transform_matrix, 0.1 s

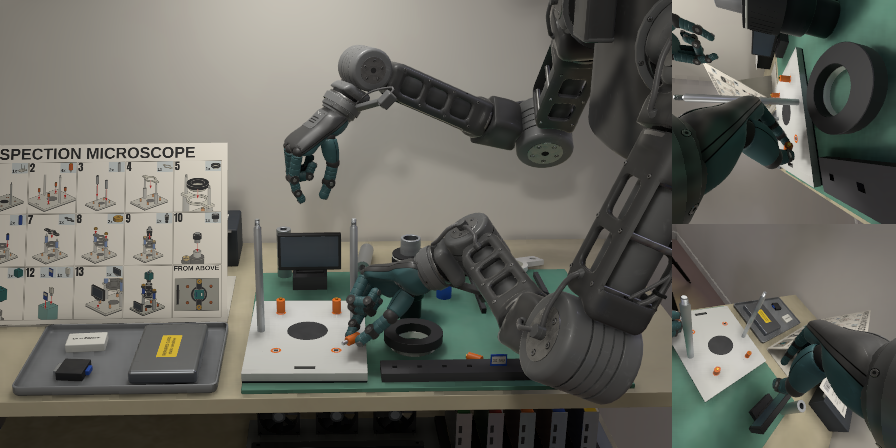R 459 -309 197, 0 1 -100, 91 42 0, 13, tips 15 27 124, 15 67 125, 6 43 74, -10 40 66. L 395 -78 58, 61 36 -70, -55 84 -4, 3, tips 16 -33 124, 17 -57 126, 6 -44 64, -10 -42 56. Base. Camera 443 1196 701, -1 -94 -35, -100 2 -1
right matrix: -0.423 0.906 -0.002 0.459 0.906 0.423 0.006 -0.309 0.006 0.000 -1.000 0.197; gripper: 0.013; thumb: 0.015 0.027 0.124; index: 0.015 0.067 0.125; middle: 0.006 0.043 0.074; ring: -0.010 0.040 0.066
left matrix: -0.573 -0.547 0.610 0.395 -0.412 0.836 0.363 -0.078 -0.708 -0.044 -0.705 0.058; gripper: 0.003; thumb: 0.016 -0.033 0.124; index: 0.017 -0.057 0.126; middle: 0.006 -0.044 0.064; ring: -0.010 -0.042 0.056
base: 0.000 0.000 0.000

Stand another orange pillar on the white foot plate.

right matrix: -0.423 0.906 -0.003 0.459 0.906 0.423 0.006 -0.309 0.006 0.000 -1.000 0.197; ring: -0.010 0.040 0.065
left matrix: -0.590 -0.609 0.530 0.406 -0.537 0.786 0.305 -0.079 -0.602 -0.104 -0.791 0.060; gripper: 0.000; thumb: 0.016 -0.040 0.123; index: 0.017 -0.049 0.124; middle: 0.006 -0.044 0.065; ring: -0.010 -0.042 0.058
